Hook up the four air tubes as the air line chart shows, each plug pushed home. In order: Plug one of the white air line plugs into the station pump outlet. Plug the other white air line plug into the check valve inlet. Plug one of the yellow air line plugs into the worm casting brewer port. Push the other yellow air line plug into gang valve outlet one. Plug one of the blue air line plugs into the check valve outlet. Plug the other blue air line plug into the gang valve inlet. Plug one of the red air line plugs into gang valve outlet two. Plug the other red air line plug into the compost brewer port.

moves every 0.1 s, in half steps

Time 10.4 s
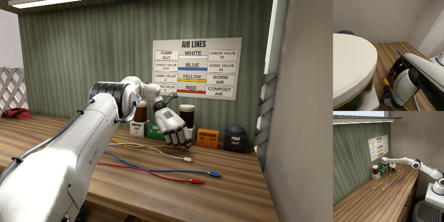C511 R519575441532594515542500409022t524536655i524597657m509562605r486557594l470555585e466515357

R504512499500500500500
R502504499
hold
hold
hold
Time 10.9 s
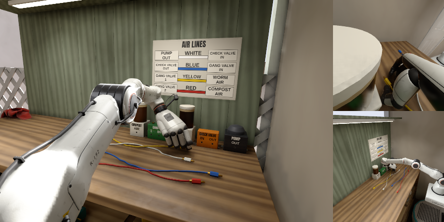C511 R520577442532594515542500409022t524536655i524597657m509562605r486557594l470555585e466516358

R499500498
R501502496
R501504496
R501508496
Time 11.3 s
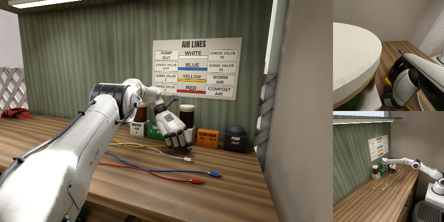C511 R520578441532594515542500409022t524536655i524597657m509562605r486557594l470555585e466516358

R500510498
R500508498502502500500
R501508496
R500498498500500500500i499501500
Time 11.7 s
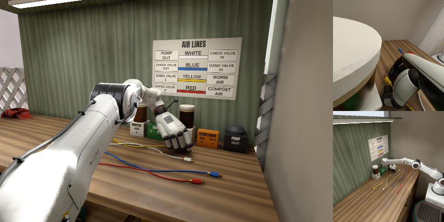C511 R520580441532593516542501409022t524536654i525596656m509562605r486557594l470555585e466515358

hold
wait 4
Rt500504500i500497500
Rt500506500i500495500
R501496496
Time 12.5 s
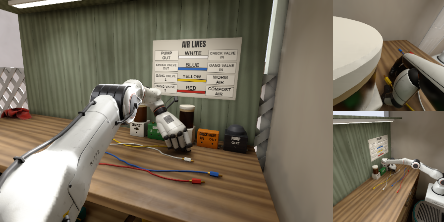C511 R520580441532593515542500409018t524539654i524595656m509562605r486557594l470555585e466516358

Ri501495500
Ri501495500
Rt500501500i501495500
Rt500502500i500495500
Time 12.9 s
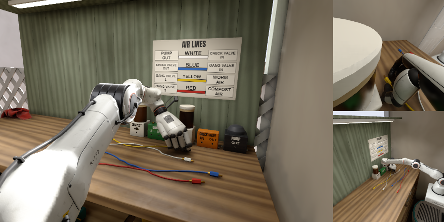C511 R520579441532593515542500409012t524542655i525589656m509562605r486557594l470555585e466516358

Rt500503500i500495500
Rt500504500i500495500
Rt500504500i501495500
Rt500504500i500499500
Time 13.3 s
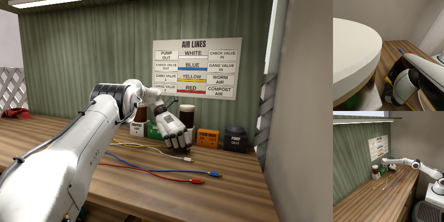C511 R520579441532593515542500409006t524545655i525584657m509561605r486557594l470555585e466516358

Rt500502498i500497498m500500499r500500499l500501499
Ri500497498m500500498r500500498l500501498
R500498498t500502499i501495498m500500497r500500497l500501497
Rt500503500m500500497r500501497
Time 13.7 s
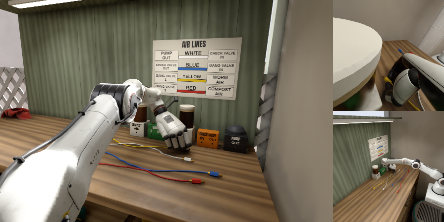C511 R520579441532593515542500409003t524547653i526582656m509561603r486557592l470556583e466516358

Rt501504499i501496499m500501496r500501497l501500497
Rt501505499i501496499m500500496r500501496l501501497
Ri501495499m500500496r500501496l501501497
Rt500505498i500495498m500500496r500501496l500501497
